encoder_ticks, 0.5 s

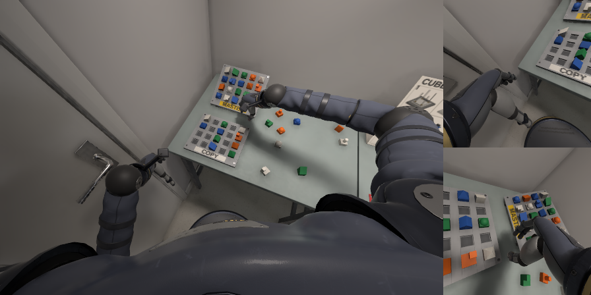R joints 58 51 -80 99 42 -49 45, 573 -208 85, 1 1 -100, 96 28 1, 39, tips 15 20 125, 24 74 125, 6 74 125, -10 40 66, -21 39 60. L joints -14 13 -14 140 1 -92 49, 355 154 93, -5 -32 -94, -91 -37 17, 96, tips 15 12 123, 21 -106 124, 4 -106 125, -13 -107 122, -28 -104 102. Torso joints 740. Base. Camera 114 -11 653, 47 -8 -88, -17 -99 0
2711,2626,1141,3179,2526,1490,2558,39,15,20,125,24,74,125,6,74,125,-10,40,66,-21,39,60,1887,2198,1884,3638,2058,996,2601,96,15,12,123,21,-106,124,4,-106,125,-13,-107,122,-28,-104,102,740,0,0,2048

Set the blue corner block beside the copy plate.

2655,2771,1192,3191,2449,1414,2819,39,15,20,125,24,74,125,6,74,125,-10,40,66,-21,39,60,1887,2197,1883,3638,2057,995,2602,96,15,12,123,21,-106,124,4,-106,125,-13,-107,122,-28,-104,102,740,0,0,2048
